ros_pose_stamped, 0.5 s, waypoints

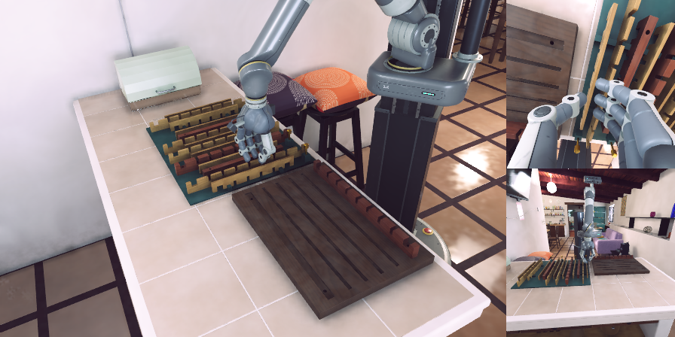R 485 -318 97, -2 -3 -100, -38 -92 4, 13, tips 0 -19 176, 30 17 178, 0 17 178, -30 17 178. Base. Camera 1379 244 794, -68 -45 -58, -51 86 -6
pose: {position: {x: 0.4850, y: -0.3183, z: 0.0971}, orientation: {x: 0.981, y: -0.193, z: -0.007, w: 0.018}}
gripper: {position: 0.0127}
thumb: {thumb_x: 0.0000, thumb_y: -0.0190, thumb_z: 0.1758}
index: {index_x: 0.0303, index_y: 0.0169, index_z: 0.1782}
middle: {middle_x: 0.0000, middle_y: 0.0171, middle_z: 0.1781}
ring: {ring_x: -0.0303, ring_y: 0.0166, ring_z: 0.1781}
base: {forward: 0.0000, left: 0.0000, turn_left: 0.000}

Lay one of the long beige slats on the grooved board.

pose: {position: {x: 0.4817, y: -0.3651, z: 0.0826}, orientation: {x: 0.960, y: -0.281, z: -0.006, w: 0.016}}
gripper: {position: 0.0129}
thumb: {thumb_x: 0.0000, thumb_y: -0.0194, thumb_z: 0.1760}
index: {index_x: 0.0303, index_y: 0.0168, index_z: 0.1783}
middle: {middle_x: 0.0000, middle_y: 0.0169, middle_z: 0.1782}
ring: {ring_x: -0.0303, ring_y: 0.0175, ring_z: 0.1783}
